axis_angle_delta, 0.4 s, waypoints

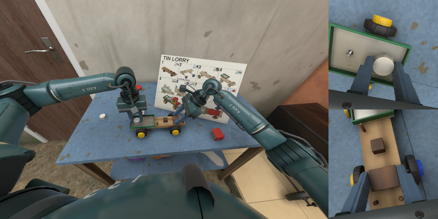R 466 38 68, -19 58 -79, 95 30 -1, 42. L 410 218 77, 0 0 -100, -36 93 0, 30. Base. Head 13 44. Camera 109 18 465, 70 16 -69, 22 -98 0

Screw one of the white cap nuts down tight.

right position: 0.0 0.1 0.0; rotation: -0.14 0.00 -0.99 0.2; gripper: 3.7
left position: 0.0 0.0 0.1; rotation: 0.00 0.00 -1.00 18.9; gripper: 2.4
head: -0.1 0.0
